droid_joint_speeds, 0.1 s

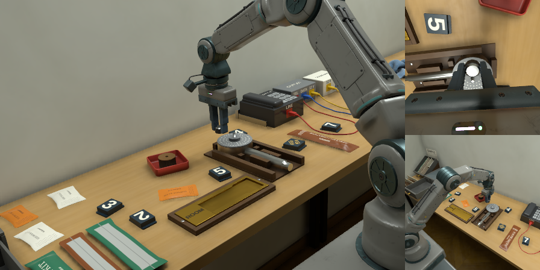R joints 22 45 21 75 -17 62 -89, 667 -102 101, 1 -1 -100, 100 1 1, 27. Torso joints 480. Camera -254 667 571, 74 -56 -38, -63 -77 -8

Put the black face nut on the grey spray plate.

[0.32, 0.11, 0.22, -0.03, -0.25, -0.03, -1.27, 0.80, 0.000]
